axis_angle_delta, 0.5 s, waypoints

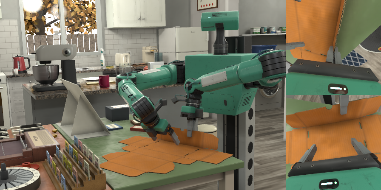R 561 12 46, -64 1 -76, 1 100 1, 110. L 447 62 51, 21 0 -98, -98 1 -21, 2. Base. Camera 1717 888 457, -75 -64 -15, -65 76 -4

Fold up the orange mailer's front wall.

right position: -0.1 0.7 0.0; rotation: -0.01 -0.37 0.93 0.6
left position: -0.2 1.2 -0.2; rotation: -0.09 -0.21 -0.97 0.6; gripper: 4.4
base: 0.0 0.0 0.0
